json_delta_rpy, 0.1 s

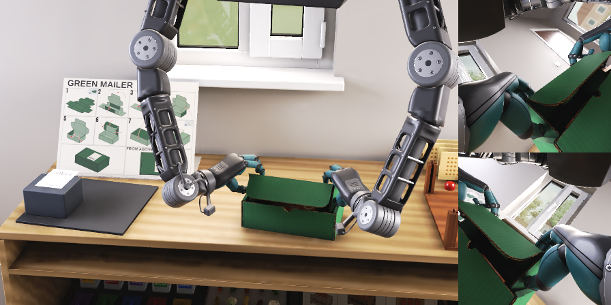R -69 -159 120, 72 40 -57, 40 43 81, 38, tips 14 21 125, 24 74 125, 6 73 125, -10 40 66. L -77 48 120, 73 -39 -56, -41 41 -81, 39, tips 15 -20 125, 24 -74 125, 6 -73 125, -10 -41 66. Base. Camera -1631 -410 867, 88 30 -38, 32 -95 1

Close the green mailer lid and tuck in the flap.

{"right": {"grip": 0.38}, "left": {"grip": 0.38}}
